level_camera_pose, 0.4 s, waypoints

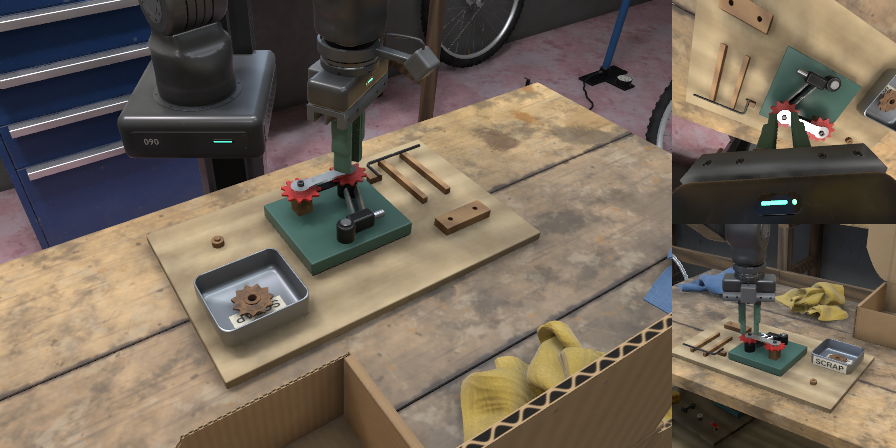R 13 404 599, -1 100 0, -47 0 -88, 18. Camera 491, 0 65 76, 100 0 0
R503601400499600500453500412018

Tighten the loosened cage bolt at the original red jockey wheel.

R503602400499600500454500411018
